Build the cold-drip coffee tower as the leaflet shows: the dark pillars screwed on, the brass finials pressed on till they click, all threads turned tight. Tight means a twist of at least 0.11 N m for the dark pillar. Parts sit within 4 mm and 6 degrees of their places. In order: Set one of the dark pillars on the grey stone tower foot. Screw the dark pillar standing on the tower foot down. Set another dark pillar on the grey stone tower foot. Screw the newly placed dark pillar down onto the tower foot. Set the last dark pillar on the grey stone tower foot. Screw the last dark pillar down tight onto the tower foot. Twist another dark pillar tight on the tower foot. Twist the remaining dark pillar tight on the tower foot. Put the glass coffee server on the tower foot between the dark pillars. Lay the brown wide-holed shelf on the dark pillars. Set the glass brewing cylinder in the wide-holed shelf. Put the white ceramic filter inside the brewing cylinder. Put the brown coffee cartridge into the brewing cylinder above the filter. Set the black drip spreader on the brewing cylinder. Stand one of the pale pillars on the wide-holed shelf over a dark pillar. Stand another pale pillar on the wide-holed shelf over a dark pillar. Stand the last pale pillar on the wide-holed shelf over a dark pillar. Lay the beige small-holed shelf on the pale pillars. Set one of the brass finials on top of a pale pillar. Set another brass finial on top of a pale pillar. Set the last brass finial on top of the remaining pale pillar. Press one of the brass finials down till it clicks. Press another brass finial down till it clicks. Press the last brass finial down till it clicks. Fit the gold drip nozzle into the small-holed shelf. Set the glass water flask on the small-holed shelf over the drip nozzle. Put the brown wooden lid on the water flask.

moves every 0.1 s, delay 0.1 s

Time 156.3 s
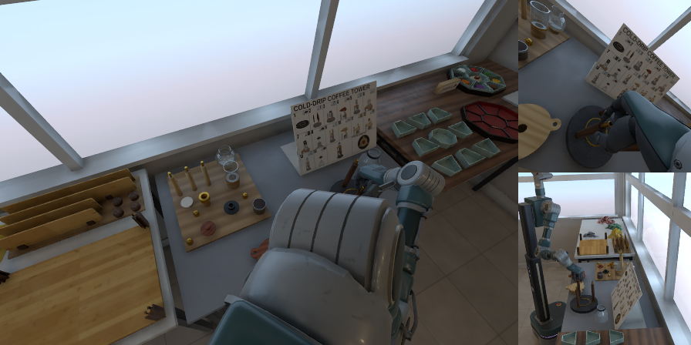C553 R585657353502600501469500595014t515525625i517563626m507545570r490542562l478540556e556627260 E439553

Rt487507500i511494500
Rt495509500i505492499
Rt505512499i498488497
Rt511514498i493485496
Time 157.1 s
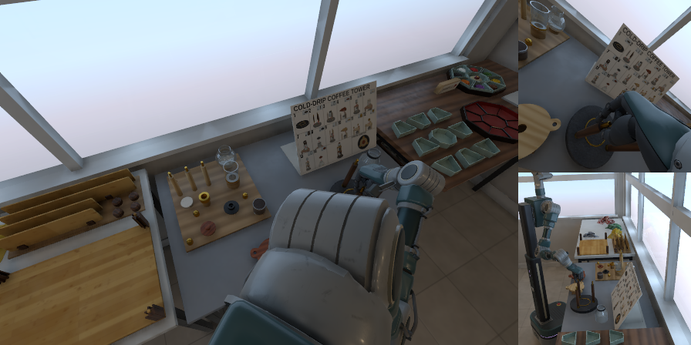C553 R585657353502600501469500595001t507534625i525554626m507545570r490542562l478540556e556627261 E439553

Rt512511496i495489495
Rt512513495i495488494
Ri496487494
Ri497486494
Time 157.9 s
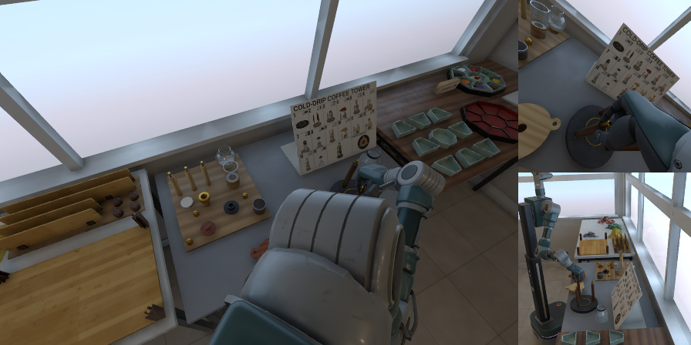C553 R585657353502600501469500595009t516528625i516559626m507545570r490542562l478540556e556627260 E439553

Rt499497500i501504500
Rt493499500i506502500
Rt488503500i512498500
Rt486506500i513494500
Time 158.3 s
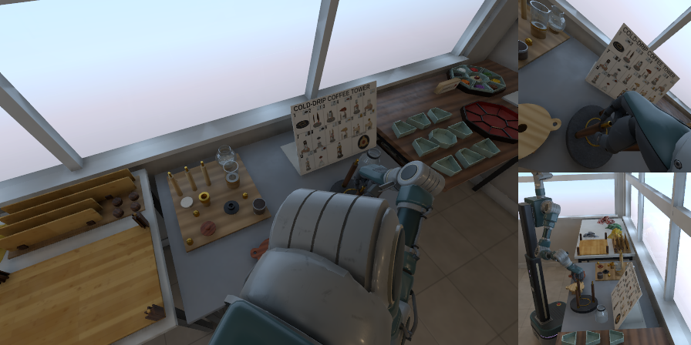C553 R585657353502600501469500595013t510526624i521563626m507545570r490542562l478540556e556627260 E439553

Rt492508500i508493500
Rt501510499i500490498
Rt509514499i494486496
Rt511514498i492485495
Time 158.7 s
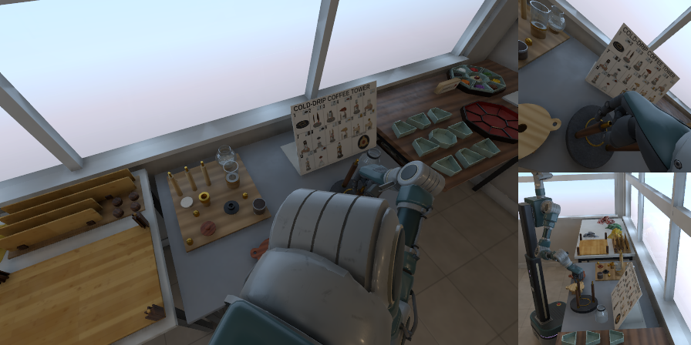C553 R585657353502600501469500595001t503534624i528554625m507545570r490542562l478540556e556627260 E439553

Rt512509499i494489496
Rt512509498
Rt513510497i495489495
Rt513512497
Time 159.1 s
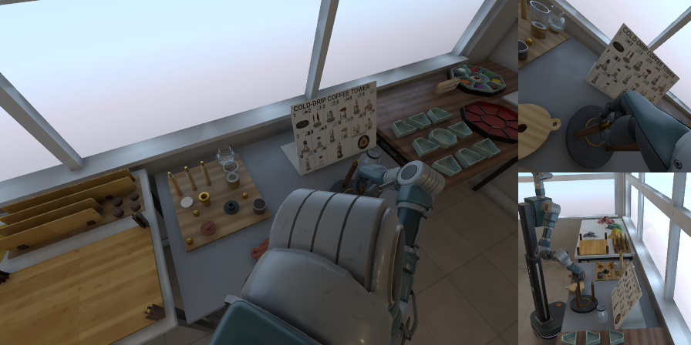C553 R585657353502600501469500595002t505533625i525554626m507545570r490542562l478540556e556627261 E439553

Rt513513496i494489494
Rt513515495
hold
Rt510517495
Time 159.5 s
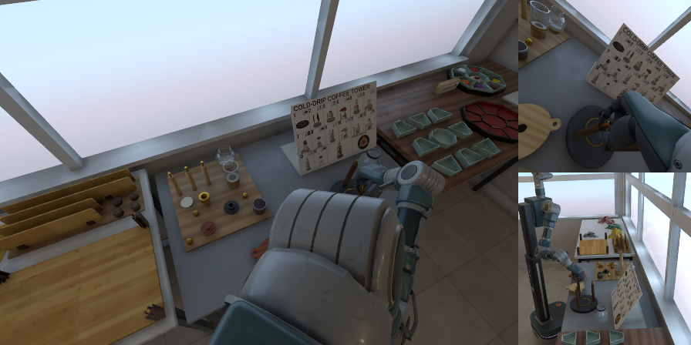C553 R585657353502600501469500595007t512530625i518558626m507545570r490542562l478540556e556627260 E439553

Ri500485495
Rt503499499i498502500
Rt503496499i498505500
Rt501496500i499505500
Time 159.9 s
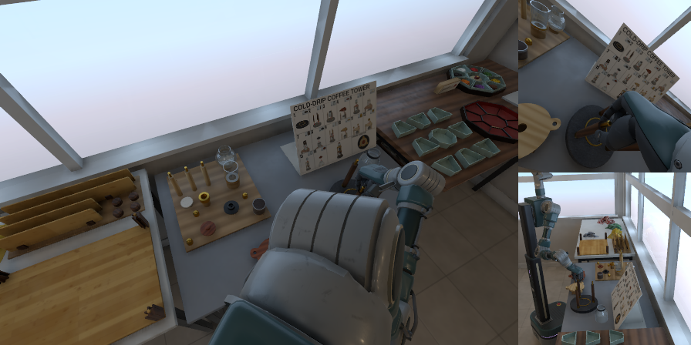C553 R585657353502600501469500595009t515528625i516560626m507545570r490542562l478540556e556627260 E439553

Rt496498500i504503500
Rt489501500i509499500
Rt486505500i513495500
Rt489507500i510493500
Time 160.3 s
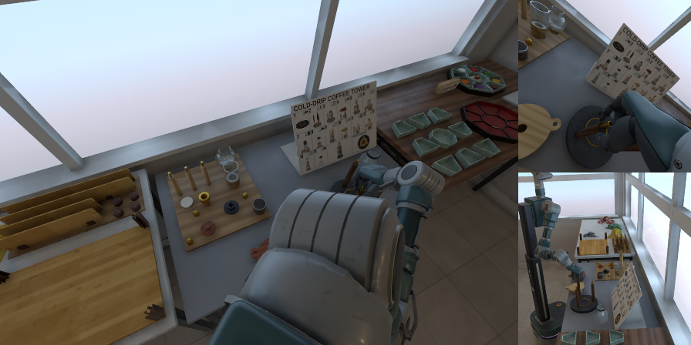C553 R585657353502600501469500595013t509526624i522563626m507545570r490542562l478540556e556627260 E439553

Rt497509500i503492499
Rt506513499i496488497
Rt511515498i493485495
Rt513510498i494489496
